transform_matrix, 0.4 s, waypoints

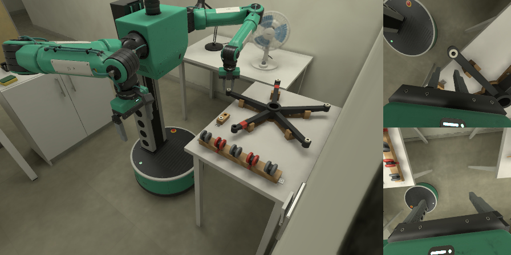R 423 -557 344, 0 0 -100, 0 -100 0, 110. L 421 134 113, 0 1 -100, 88 48 0, 33. Base. Camera 884 -923 820, -43 62 -66, 84 54 -4
right matrix: 1.000 0.000 -0.002 0.423 0.000 -1.000 0.001 -0.557 -0.002 -0.001 -1.000 0.344; gripper: 0.110
left matrix: -0.475 0.880 -0.002 0.421 0.880 0.475 0.011 0.134 0.010 0.004 -1.000 0.113; gripper: 0.033
base: 0.000 0.000 0.000

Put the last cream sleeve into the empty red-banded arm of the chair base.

right matrix: 1.000 0.000 -0.002 0.423 0.000 -1.000 0.003 -0.558 -0.002 -0.003 -1.000 0.344
left matrix: -0.831 0.557 0.002 0.452 0.557 0.831 -0.004 0.025 -0.004 -0.002 -1.000 0.082
